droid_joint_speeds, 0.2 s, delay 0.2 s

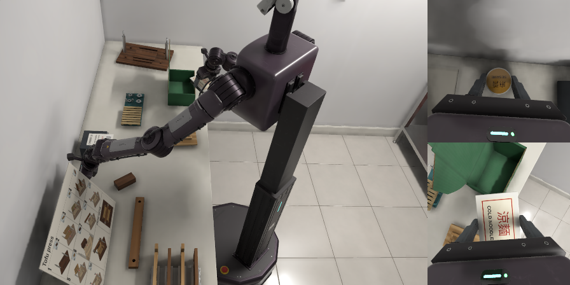R joints 2 7 -10 109 -25 -91 -132, 501 -170 1018, 33 -8 -94, -21 -98 0, 90. L joints 28 41 -37 36 -22 -27 -93, 539 582 823, 34 36 -87, 72 -70 -1, 55. Torso joints 918. Base. Camera -484 1024 2180, 41 -56 -72, -74 -67 10

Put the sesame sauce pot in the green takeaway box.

[0.00, 0.00, 0.00, 0.00, 0.00, 0.00, 0.00, 0.25, -0.39, 0.50, 0.26, 1.07, -0.43, -0.42, 0.51, 0.55, -0.001, 0.000, 0.000, 0.00]
